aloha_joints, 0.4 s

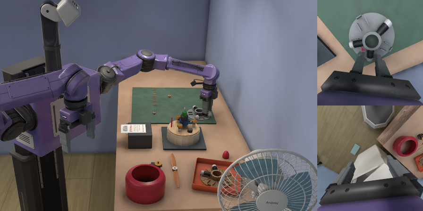R joints 152 53 62 116 -7 -121 98, 375 -199 1137, 0 0 -100, 0 100 0, 94. L joints 56 94 110 62 -53 -94 -6, 341 740 851, 0 0 -100, 4 100 0, 33. Torso joints 700. Base. Camera 1164 -920 1803, -50 74 -45, 82 58 3
[0.979, 1.648, 1.917, 1.084, -0.923, -1.647, -0.112, 0.35, 2.651, 0.924, 1.089, 2.017, -0.128, -2.109, 1.707, 1.00, 0.700, 0.000, 0.000, 0.000]

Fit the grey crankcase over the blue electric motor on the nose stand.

[1.025, 1.795, 1.833, 1.222, -0.877, -1.619, -0.638, 0.64, 2.651, 0.924, 1.089, 2.017, -0.128, -2.109, 1.707, 1.00, 0.700, 0.000, 0.000, 0.000]
